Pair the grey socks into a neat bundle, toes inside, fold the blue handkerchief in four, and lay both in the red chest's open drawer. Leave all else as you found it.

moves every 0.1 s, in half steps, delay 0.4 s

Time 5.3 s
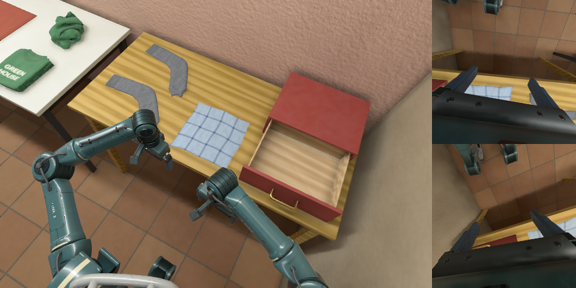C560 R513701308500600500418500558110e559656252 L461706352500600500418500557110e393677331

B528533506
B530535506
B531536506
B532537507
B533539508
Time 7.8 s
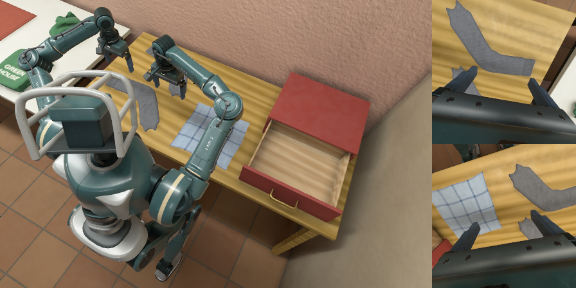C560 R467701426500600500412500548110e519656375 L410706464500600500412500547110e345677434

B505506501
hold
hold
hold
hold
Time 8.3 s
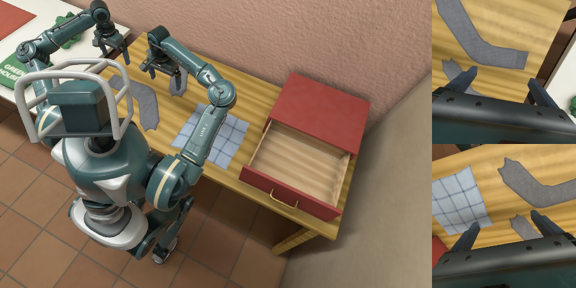C560 R461701438500600500412500547110e515656386 L404706475500600500411500546110e340677443

hold
R501508511500510500494 L505508522500500500493
R505518522500522500484 L512516546500502500482
R509530536500532500500 L520528573500504500500
R511536544500540500485 L525532589500504500479
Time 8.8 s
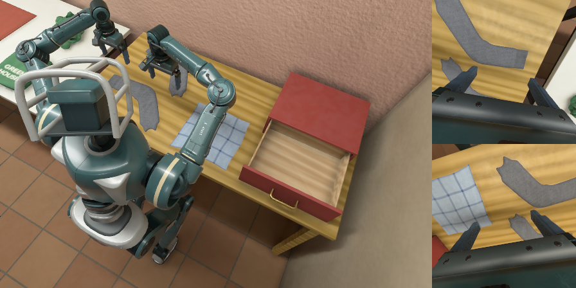C560 R461701438500600500412500547110e515656387 L404706475500600500411500546110e340677444

R511542549501546502500 L528536599502504499500
R512546550503550501485 L529540605503504498482
R513550552502552499500 L531544609514504492500e560508521
R513552552500554500483 L528548608526504485482e534512511
R512552550501554502500 L525550607536504478500
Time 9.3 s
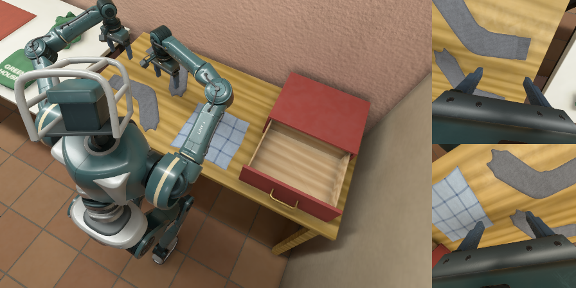C560 R463706445500600500424500565085e512659389 L408710489500600499412500548083e348678448

R511554549503554501482 L525552607543502474481
R511556544502556499500 L526554604546502472500
R509560541502556499494 L527556597544502473493
R507574533503538501500 L527566586533502482500
R506584524503518501500 L527570570517502490500
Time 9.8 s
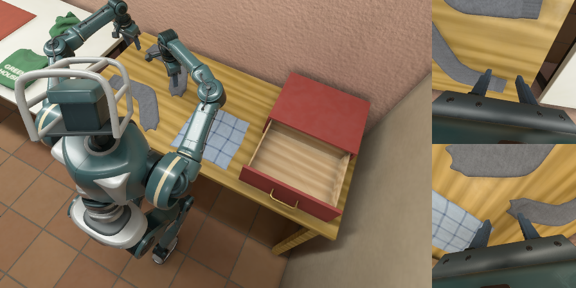C560 R466718457500600500457500590057e506666395 L415720513507599510414501552052e360681453

R505580513500506500500 L525566548507500496500
R501562506 L518554531
R498534501 L509532516
hold
R500500500
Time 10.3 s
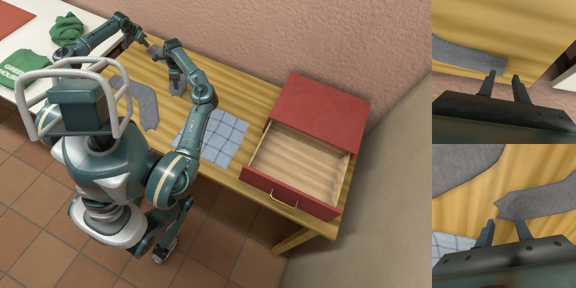C560 R468737468500600502499498600042e501677399 L423738538527587540416501555036e364693454

hold
R500502500 L503500501
R500506496 L508502502
R501512493 L514504504
R502514492 L516508505
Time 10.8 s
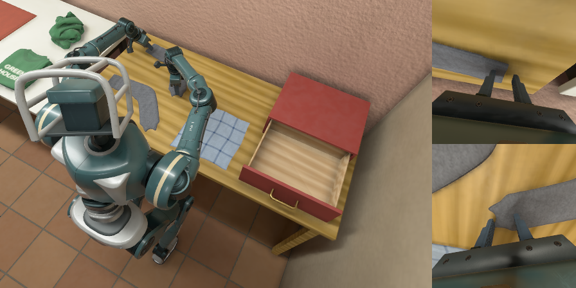C560 R468745468500600502499498600042e500681400 L426745543528587541416501555036e371696455

R501514493 L519508505
R500512496 L512506505
R499508498 L506504503
R500506500 L499506503
R500506500 L501506502
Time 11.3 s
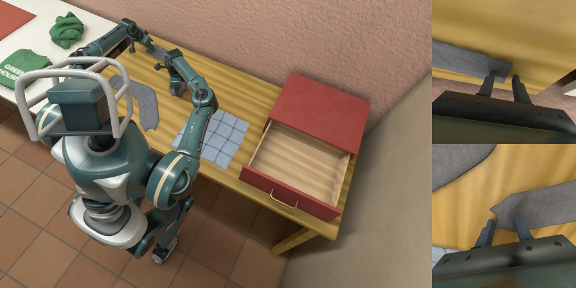C560 R469748467500600502499498600042e501682400 L428746543528587541416501555036e374697455

R500506500 L503506501
R500506500 L503506501
L501506502
R500508500
hold
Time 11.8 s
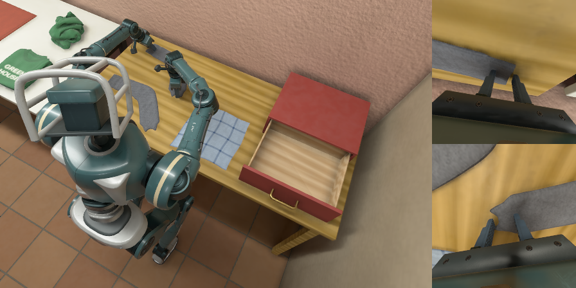C560 R468749467500600502499498600042e502683400 L429747544528587541416501555036e377697455

hold
R501506502498500501494 L501506502500500500495
R500506504 L504506500
R501506506498500501490 L503506498500500500495
R500506504 L503506498
R498506505499500498494 L503508498499500503495
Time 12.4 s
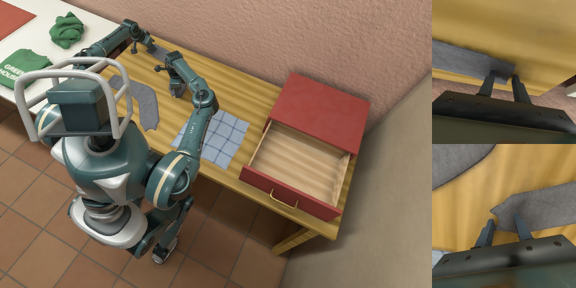C560 R468749467500600502499498600042e502683400 L430747544528587541416501555036e378697455

R499506507 L505508497
R499506507497500499494 L503508498498500501495
R500508509498500501500 L505508497500500500500
R499508507498500501494 L503508498500500500495
R499506507 L505508497
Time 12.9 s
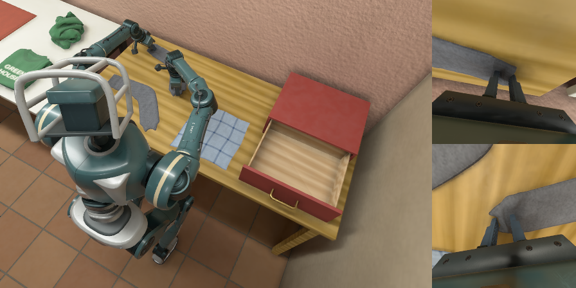C560 R469749468500600502499498600024e501684400 L431747544529586541416501555021e378697455

R499506507500498500496 L503508498499500503497
R499506507 L505508497
R499506507498500501495 L505510497498500501495
R500506509 L505508497
L503508498
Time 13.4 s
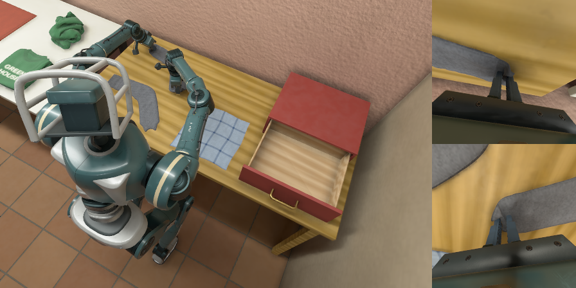C560 R469749470500600502500498600012e498685401 L432747543529586542417502555011e377698455

R499508503 L503508498
hold
hold
hold
R500482500499498498500 L501484497497498502500
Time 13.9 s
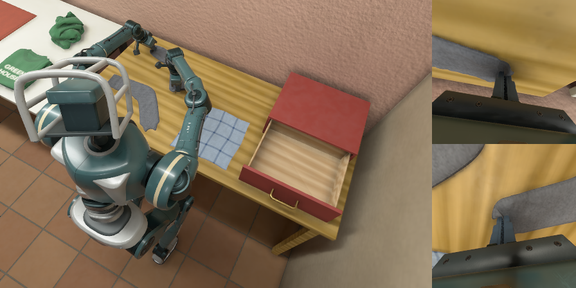C560 R469749472499600502499498600002e496685401 L433747542529586541416501555003e378698455

R498454497499494498500 L499456494495496503500
R487430477500492500500 L484430475493494504500
R476424456500490500500 L466424451491492505500
R466432439500490500500 L450434431490492506500
R464446431498490501500 L446448420488492507500
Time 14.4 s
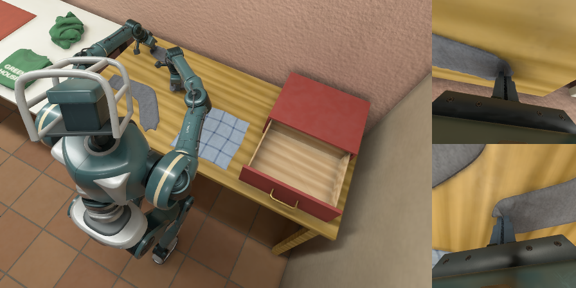C560 R469747472500600501498499600002e495685401 L434745542528587540416502554003e378697456

R465464425498492501500 L441462411488492507500e407478476
R464478424497492499500 L439478408487492505500e411482472
R464494424499492498500 L438494406489492504500e413488466
R465506425500492500500 L440508405490492506500
R468512426498492501500 L440512405488492507500
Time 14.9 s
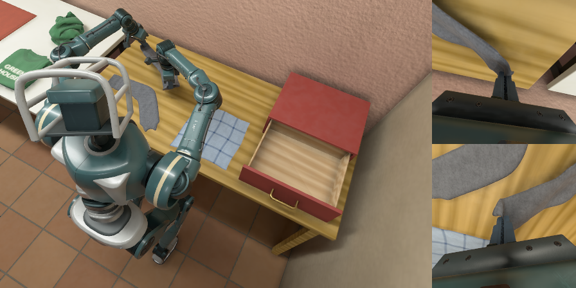C560 R462731460500600502491498600002e504672397 L425730529522591536413501549003e362690454

R469516424498492501500 L439516403488492507500
R465524425498492501500e508490493 L438524406489492504500
R464534431500494500500 L442534413490492503500
R461554439 L447554429493494504500
R460570449 L454572446
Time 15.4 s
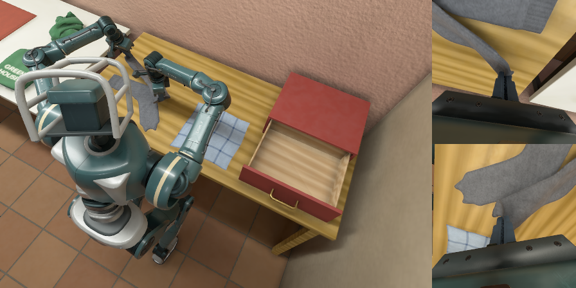C560 R452730439500600502483498599002e511666393 L407729503514595528409501541003e340687445

R466566464498498501500 L463568463
R474550473 L471552473
R485528485 L484526484
hold
hold
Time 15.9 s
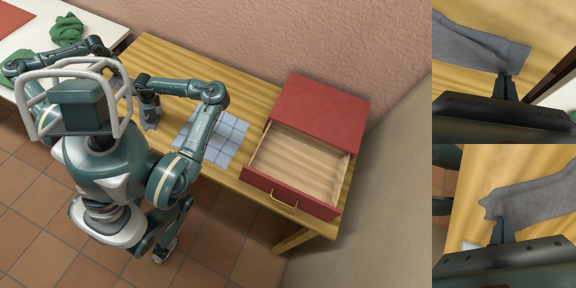C560 R443743423500600502480498598002e510667394 L394742484511597524407501537003e324690433

hold
hold
R502500495500500500513 L493500504495500503513
R504498486500500500528 L488500507487500505528
R505498484 L485498506484500504500
R505498484502502499525 L487496505484500504529
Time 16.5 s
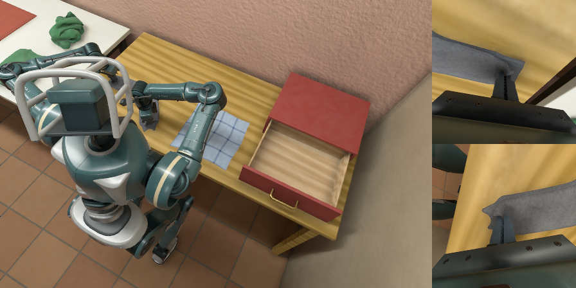C560 R440748420500600502479498598002e508670396 L391746481511597523407502537003e320691429

R503496485 L489494504482502505500
R505492484501500502508 L491492505481502506512
R506486485501500502500 L497488504482500505500
R508482489 L504486503484500504500
R503488494 L504490503489500504500
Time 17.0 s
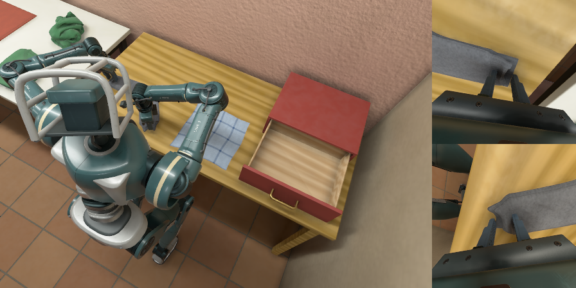C560 R441747417500600502480498598040e509669395 L388746483507599512407502537036e322691431

R501496497
L500500500500500500500
hold
hold
R496506505 L502508499
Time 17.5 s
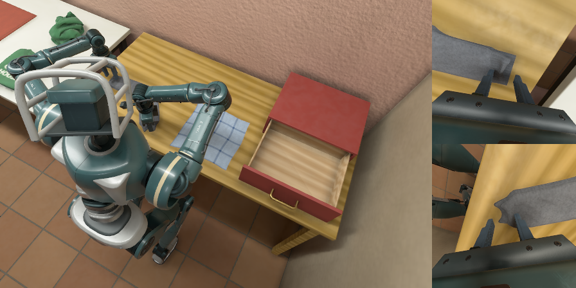C560 R442744414499600503480497598044e511667393 L388743484503600498407503537044e327691436

R492514511 L503514498
R491518512 L505518497
R491516512 L505518497
R495512507 L503514498
R497508504 L502510499
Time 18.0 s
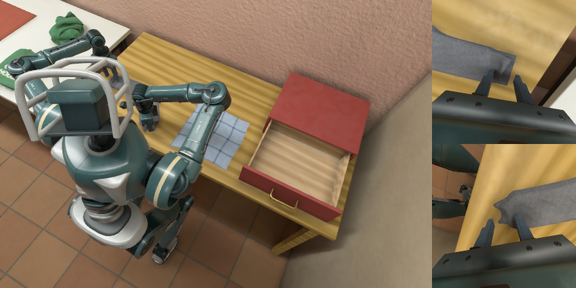C560 R442745415500600503480497598044e511667393 L388744483503600499407503537044e327691436

R500506500 L502506499
R500506500 L500506500
R500506500 L500506500
R500506500 L500508500
R500506500 L500508500
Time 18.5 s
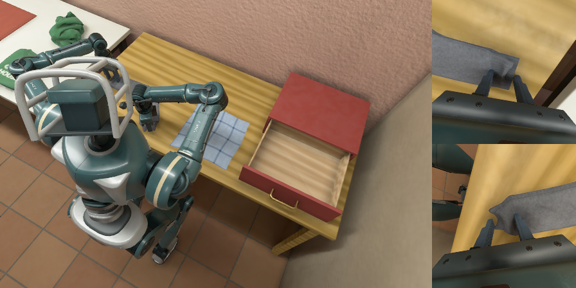C560 R440748417500600503480497598044e509670395 L389748483503600499407503537044e328692436

L500508500
hold
hold
R499504503500500500494 L502506499498500501494
R498504505 L503506498
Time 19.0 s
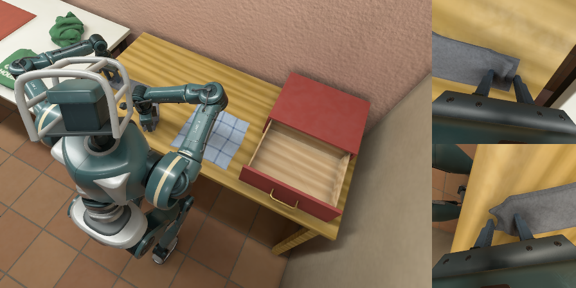C560 R440749417499600504480496598044e509670395 L389749483503600499407503537044e328692436

R499504507499500498488 L505506497499500503491
R498504505497500499500 L505506497501500502500
R498504505497500499494 L505506497501500502494
R499504507 L507506496
R499506507498500501493 L505508497498500501493
R499504507 L507506496
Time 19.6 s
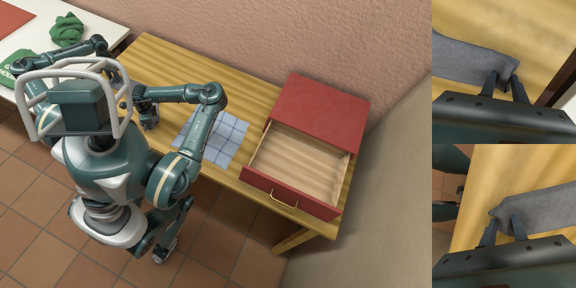C560 R440749418500600504480496598031e508670395 L390749483503600498407504537031e328692436

R499504507499500498494 L505506497498500501494
R499506507499500498500 L507508496
R499506507500500500496 L507508496500500500495
R499506507 L507506496
R499506507497500499495 L505506497
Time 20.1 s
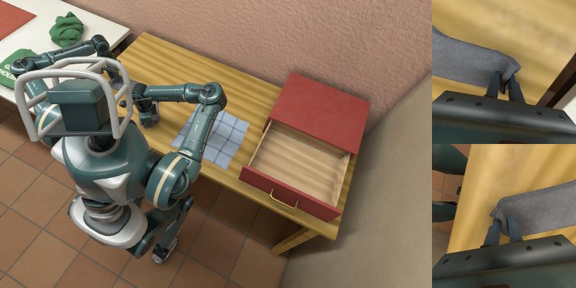C560 R439749420499600504480496598014e508671396 L392749482503600499407504537015e329692437

R498506508 L507508496
R499506507
L503506498
L502506499498500501500
hold
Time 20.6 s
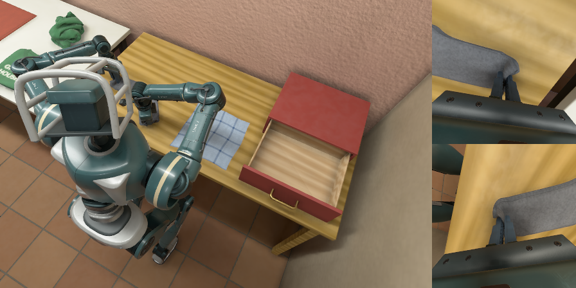C560 R439749421500600503480497598004e507671396 L393749481504600499407504537007e329693437

hold
R498484508501496502500
R493460520503492501500
R487440539503488501500
R477434554503484501500
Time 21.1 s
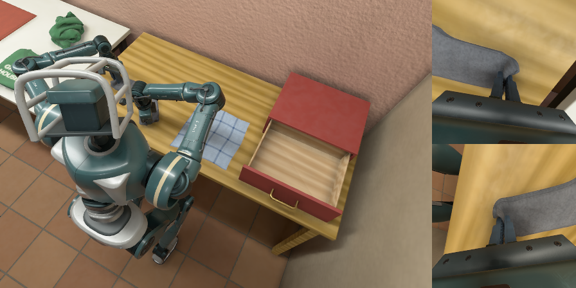C560 R439749422500600503480497598004e506671396 L394749481503600499407503537007e330693438

R471442571504484503500
R468460582505482502500
R466486590505482502500
R465508593505482502500
R469534584505484502500 L500508500500500500495
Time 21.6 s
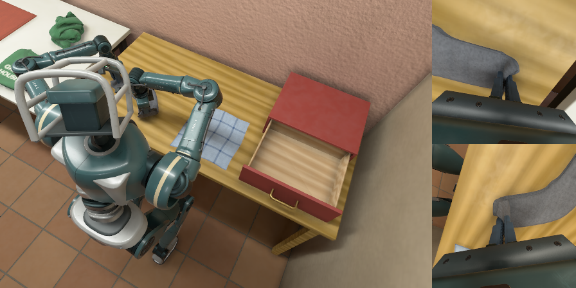C560 R436736431498600505471495596004e504668396 L394749481503600499407503537007e330693438

R474550572505484502510
R482552549505486502503
R488546532505490502507
R491530521506494503500
R490514519509498504511
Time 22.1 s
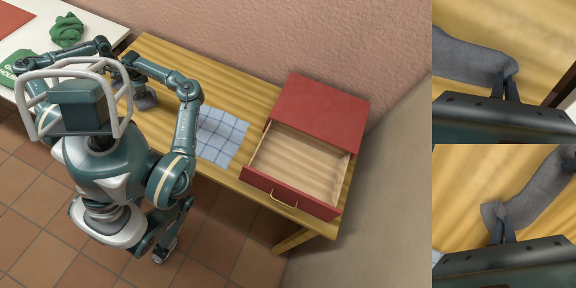C560 R427737453496600508458491590008e489674401 L394749481503600499407504537005e330693438

R487500526513500507500
R484496532517500509500
R483496535517500509500
R483496530514500508500
R490498519509500504500
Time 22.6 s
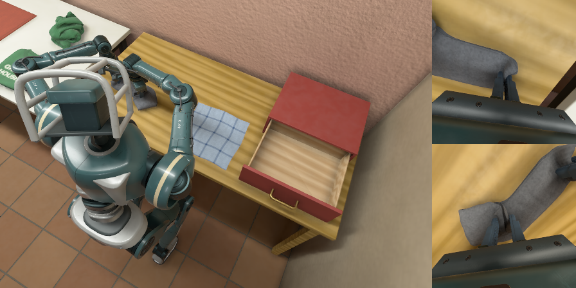C560 R424745460493599513452485586024e482681402 L394749481504600499407504537005e330693438

hold
hold
hold
hold
hold
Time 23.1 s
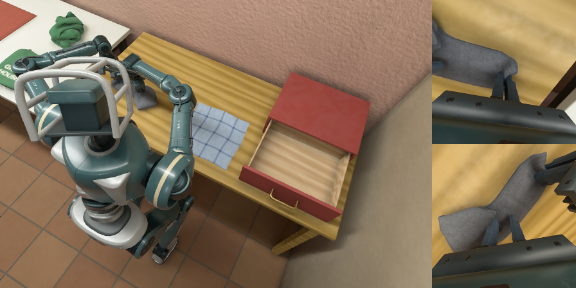C560 R420744467487596524453472584024e482682402 L394749481504600499407504537005e330693438

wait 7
R503474496498496501503 L503500496499502503500
R509448488497490499506 L504494495502504503500
R529426479495484496500 L510480494504508507500
R553422473496480493503 L514466492508512510500
R585438471494480494500 L518454488509514511500
R607460470494480494503 L524448482509516511500
R616476470493478492500 L536448475512520514500
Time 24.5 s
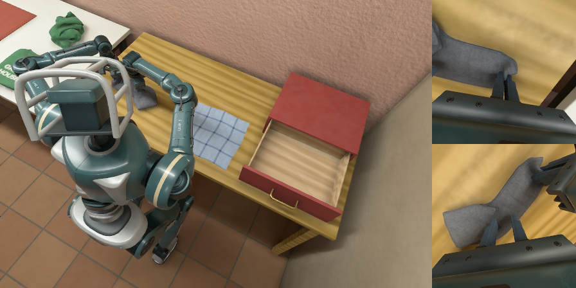C560 R421739466486596523451473583030e483679402 L394748480502600499408502538005e330693438

R620480470493478492503 L549448468515526519500
R620484470494478494500e587490463 L558452461516528521500
R620488470494480494503e581488457 L565460457516528521500e565474539
R620492470493480492500 L568474453518526520500e574464534
R620496470492480493503 L569488452517526518500e578452530
